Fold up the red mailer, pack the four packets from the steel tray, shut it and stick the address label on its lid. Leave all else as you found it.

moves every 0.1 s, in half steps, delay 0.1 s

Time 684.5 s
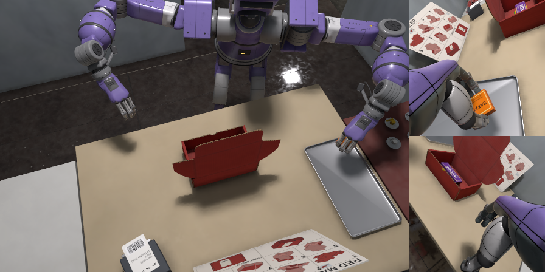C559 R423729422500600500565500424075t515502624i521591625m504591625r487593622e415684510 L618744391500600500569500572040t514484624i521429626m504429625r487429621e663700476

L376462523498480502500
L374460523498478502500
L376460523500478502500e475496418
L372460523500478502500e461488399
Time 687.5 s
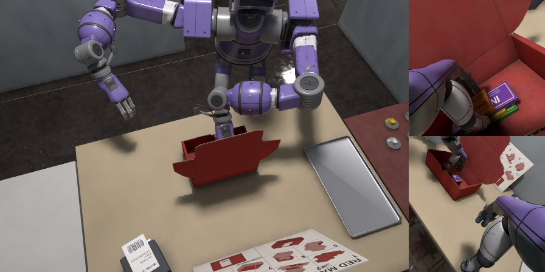C559 R423729422500600500565500424075t515502624i521591625m504591625r487593622e415684510 L512758387501600497473503596043t514486624i521427626m503427625r487428622e580699411

Lt500505500i500493500m500493500r500493500
Lt501507500i500489500m500490500r500489500
Lt501504500
Lt501501500
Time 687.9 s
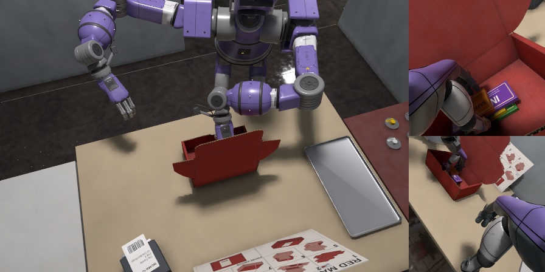C559 R423729422500600500565500424075t515502624i521591625m504591625r487593622e415684510 L512758387501600497473503596058t515491624i521418626m503419625r487419622e579699411

Lm501498500r501498500
Lt500499500
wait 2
L500498500
L500482500
L500462500
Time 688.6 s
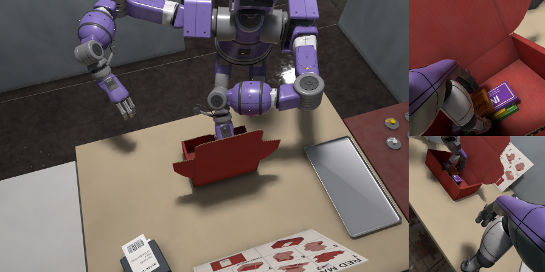C559 R423729422500600500565500424075t515502624i521591625m504591625r487593622e415684510 L512758387501600497473503596060t515491624i521416626m504416625r488415622e579699411

L500444504
L499434508
L497426510e494448505
L495426511e493428511
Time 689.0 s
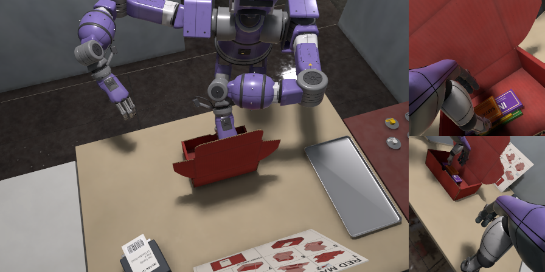C559 R423729422500600500565500424075t515502624i521591625m504591625r487593622e415684510 L512746388501600497473503596060t515491624i521416626m504416625r488415622e580694411

L497452508e497450508
Le496480504
hold
hold
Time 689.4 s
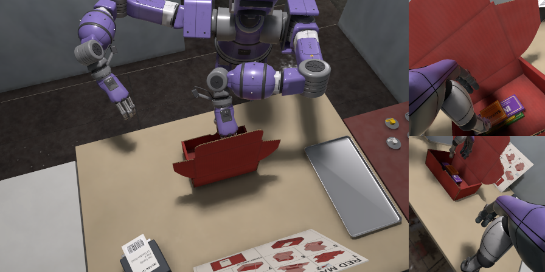C559 R423729422500600500565500424075t515502624i521591625m504591625r487593622e415684510 L512738390501600497473503596060t515491624i521416626m504416625r488415622e580684412

hold
hold
B499499501
L500500500 B498496503
B497491506
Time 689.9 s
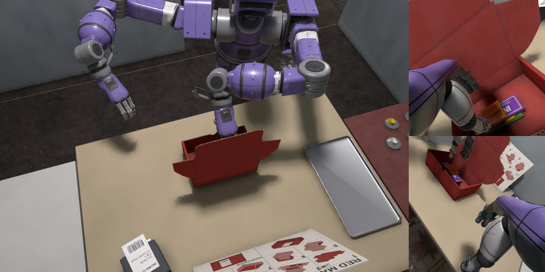C559 R423729422500600500565500424075t515502624i521591625m504591625r487593622e415684510 L512738390501600497473503596060t515491624i521416626m504416625r488415622e579685412

B495486510
B493482513
B491478516
B490475519
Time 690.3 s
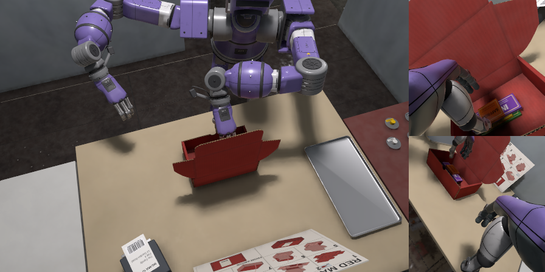C559 R421729421500600500567500426075t515502624i521591625m504591625r487593622e410684509 L510738391501600497470503595060t515491624i521416626m504416625r488415622e577685416

B489471522
B488468524
B487465526
B486463528
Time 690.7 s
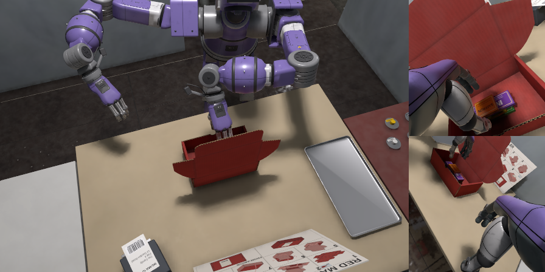C559 R416729419500600500571500430075t515502624i521591625m504591625r487593622e399684507 L506738395501600497465503593060t515491624i521416626m504416625r488415622e572685424

B486461529
B485460529
B485459530
B485460530
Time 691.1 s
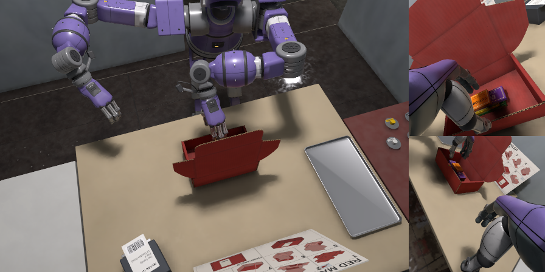C559 R409729417500600500577500436075t515502624i521591625m504591625r487593622e385684503 L501738400501600497457503590060t515491624i521416626m504416625r488415622e564685434

B485460530
B486462529
B487464527
B487466525
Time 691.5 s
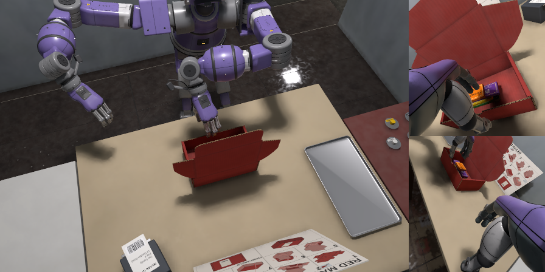C559 R401729413500600500582500443075t515502624i521591625m504591625r487593622e371684497 L494738405502600497449503586060t515491624i521416626m504416625r488415622e555685443

B488468523
B489471521
B490475519
B492479516
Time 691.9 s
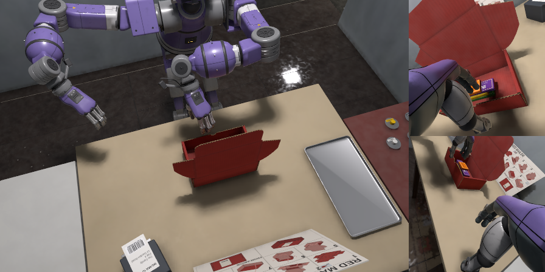C559 R395729410500600500586500449075t515502624i521591625m504591625r487593622e359684491 L489738408502600497444503582060t515491624i521416626m504416625r488415622e547685451

B494483513
B495487510
B497492506
hold
